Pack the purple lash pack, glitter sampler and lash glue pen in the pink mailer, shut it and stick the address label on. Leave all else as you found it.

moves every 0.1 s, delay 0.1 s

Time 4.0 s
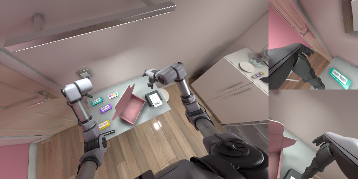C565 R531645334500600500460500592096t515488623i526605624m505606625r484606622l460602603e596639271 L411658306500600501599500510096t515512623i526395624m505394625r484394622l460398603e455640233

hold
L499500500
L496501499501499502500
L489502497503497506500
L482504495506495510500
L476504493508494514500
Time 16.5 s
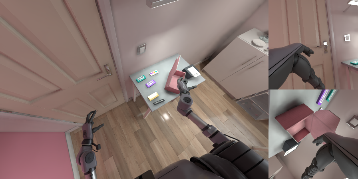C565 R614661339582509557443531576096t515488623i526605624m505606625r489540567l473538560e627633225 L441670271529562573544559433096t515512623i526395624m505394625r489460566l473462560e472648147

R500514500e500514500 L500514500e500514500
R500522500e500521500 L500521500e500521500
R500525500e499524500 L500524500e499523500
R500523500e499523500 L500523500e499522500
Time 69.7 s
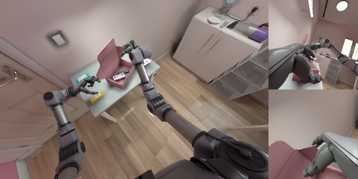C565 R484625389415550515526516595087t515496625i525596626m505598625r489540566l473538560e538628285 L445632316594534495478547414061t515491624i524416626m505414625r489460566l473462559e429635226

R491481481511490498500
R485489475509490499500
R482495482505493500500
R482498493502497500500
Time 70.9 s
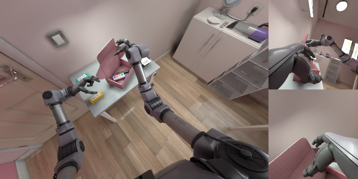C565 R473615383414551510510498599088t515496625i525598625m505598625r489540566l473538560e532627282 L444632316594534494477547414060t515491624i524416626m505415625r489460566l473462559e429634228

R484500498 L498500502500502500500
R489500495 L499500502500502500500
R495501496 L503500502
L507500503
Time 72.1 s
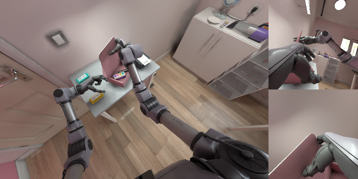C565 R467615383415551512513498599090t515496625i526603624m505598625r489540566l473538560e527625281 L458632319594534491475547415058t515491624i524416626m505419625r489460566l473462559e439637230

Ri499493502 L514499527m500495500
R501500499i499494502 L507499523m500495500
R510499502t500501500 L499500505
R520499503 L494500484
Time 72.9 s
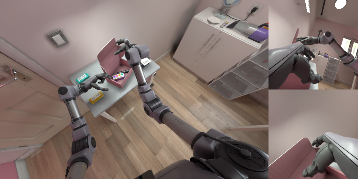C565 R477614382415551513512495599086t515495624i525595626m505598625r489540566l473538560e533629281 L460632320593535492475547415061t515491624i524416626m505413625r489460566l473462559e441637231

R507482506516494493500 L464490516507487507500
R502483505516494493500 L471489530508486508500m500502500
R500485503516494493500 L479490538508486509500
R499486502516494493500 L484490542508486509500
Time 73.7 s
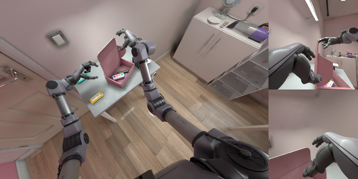C565 R481602384422559523492454589088t515495624i525598626m505598625r489540566l473538560e537629283 L441626342581550531493560421060t515491624i524416626m505416625r489460566l473462559e435629238

R492494491516493493500 L512490546508486511500
R492494489516493493500 L517491540507487510500
R492496489516493493500 L521494524505491507500
R491496488516493493500 L521497509503494504500
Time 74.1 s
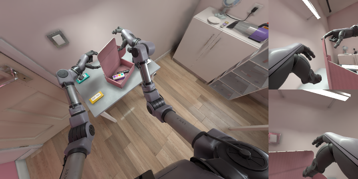C565 R477599380427561531477435573088t515495624i525598626m505598625r489540566l473538560e536630282 L444621363563557553498569427060t515491624i524416626m505416625r489460566l473462559e444623248

R491496488515493492500 L514499501
R491497487515493492500
R490497488516492493500
R490498487516492493500 L500500500
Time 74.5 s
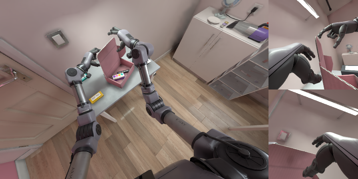C565 R474597376430561537462424553088t515495624i525598626m505598625r489540566l473538560e535630280 L449620366559557557500571429060t515491624i524416626m505416625r489460566l473462559e450624248

R491498487516493492500
R491497487516493492500
R491498488516493493500
R491498488516492493500
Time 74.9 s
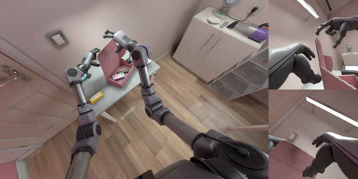C565 R470597370433559544449420530088t515495624i525598626m505598625r489540566l473538560e534631278 L449620366559557557500571429060t515491624i524416626m505416625r489460566l473462559e450625248

R491500487516493493500
R491501488516493493500
R492504488515493493500
R493507490513493493500
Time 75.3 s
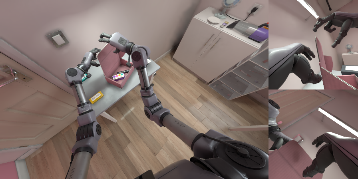C565 R466596365434555551439421506088t515495624i525598626m505598625r489540566l473538560e533632277 L449620366559557557500571429060t515491624i524416626m505416625r489460566l473462559e450625248

R495513492509495495500
R497517496505497498500
R499512498
R500505500501500500500
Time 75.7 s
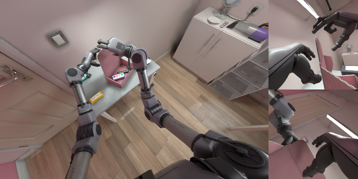C565 R464601362434552554434426490088t515495624i525598626m505598625r489540566l473538560e534634275 L449620366559557557500571429060t515491624i524416626m505416625r489460566l473462559e450625248

hold
hold
Rt500502500m500499500 L504500500500501500500
Rt500505500i500497500m500495500 L508500501500502500500
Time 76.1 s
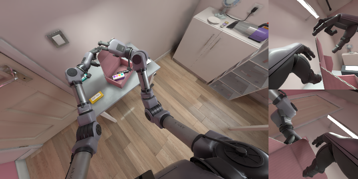C565 R464602362434552555434426490088t515495624i525598626m505598625r489540566l473538560e534634274 L449620366559557557500571429060t515491624i524416626m505416625r489460566l473462559e450625248

R501506504500501500500t500505500 L511500501
R502512506500503500500i500497500m500495500 L510499501500502500500
R506515503i500497500m500498500
R510513497t500502500i500501500
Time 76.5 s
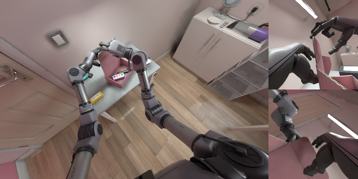C565 R464604363435552555433426490080t515500624i525595626m505594625r489540566l473538560e534635274 L452620366560557556498571429060t515491624i524416626m505416625r489460566l473462559e452624249

R515510493t500509501i500498500m500497500r500500499l500500499
R518508490t500515501i500494501m500493500r500500497l500500497
R520508489t500516500i499490501m500492499
R521510489t500493499i499495500m500503500r500500502l500499501
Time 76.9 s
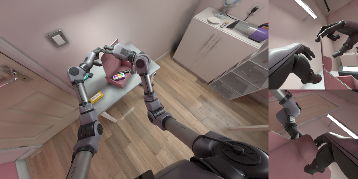C565 R469608362435551557434426491074t515506625i525597625m505591625r489540565l473538559e539639271 L453620366560557555498571429060t515491624i524416626m505416625r489460566l473462559e452624249

R520514489i499494500r500500503
R520518490l500500502 L501501499
R518521490i499494501 L505501497
R517524491 L508501496
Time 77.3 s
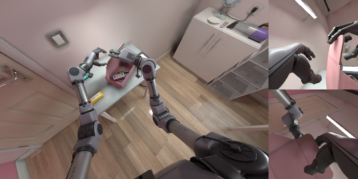C565 R478612357435551556434426492075t515503624i525594625m505592625r489540566l473537559e548644267 L453620366560557555498571429060t515491624i524416626m505416625r489460566l473462559e452624249

R514529493i499493501 L510501494
R509530496 L509501494
R502529499
R497530500i499491501
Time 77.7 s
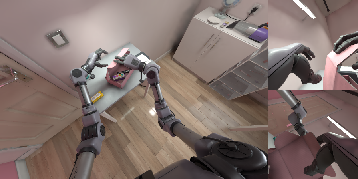C565 R484620354435551556434426492077t515502624i525594625m505592625r489540566l473538559e556648263 L456620364560557555498571429060t515491624i524416626m505416625r489460566l473462559e455627247

R492530501i499487502 L500501499
R487528502i499485502
R484523502i498483502
R485518501i498483502
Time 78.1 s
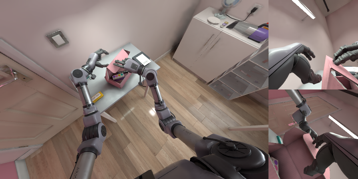C565 R482630355434550556435425491080t515502624i525599624m505593625r489540566l473538559e556649260 L457621364560557555498571429060t515491624i524416626m505416625r489460566l473462559e456627247

R491509502i499490501
R496503501
Ri500499500 Lt501502500
Ri500503499m500499500 Lt502503500
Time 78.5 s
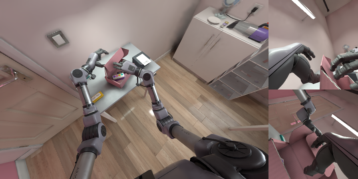C565 R478635356435551556434426491071t515502624i524582626m505593625r489540566l473538559e553649260 L457620364560557555498571429058t514489624i524416626m505416625r489460566l473462559e456627247

R501501500t500503500i500497499m500498500 L499500500t502504501i500499500m500499500
R509500496t500506500i500495499m500495500 L493499504t502508500i500495500m500495500
R518499491t500509500i499492500m500491500 L485499508t502511500i501494500m500494500
R525498489t500511500i499491500m500490500 L480499510t502510500
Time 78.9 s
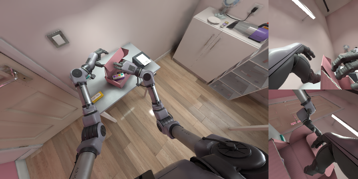C565 R479635355435551556434426491067t515504624i524580625m505591625r489540566l473538559e554649259 L456620364560557555497571429062t515492625i524414626m505414625r489460566l473462559e455626248

R527498491499500500500t500511500i499490500m500488500 L478500509500500499500t500504500
R528497498495501503500t500511500i499489500m500489500 L479499500500503495500t499498500
R528496507491503506500t500510500i500495500m500489500 L479498489501505490500
R524496515487504508500t500510500i500495500m500489500 L483498479501507486500
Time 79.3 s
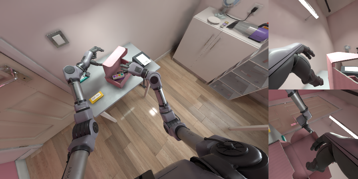C565 R490634352435552555434425494041t515517624i522568625m505578625r489540566l473538559e566651257 L448620367563556554498571429075t516500625i524410626m505410625r489460566l473462559e446621250

R520496521485505509500t500510500m500489500 L488499474501508484500
R515496525484505510500t500501500i500496500m500499500 L494498472501509483500t500499500
R513496526484506510500t500508498i500494499m500497499r500501498l500500498 L497499471501509483500
R512497525484506510500t500501500i500500499m500498500r500501500l500499500 L500500472501509483500
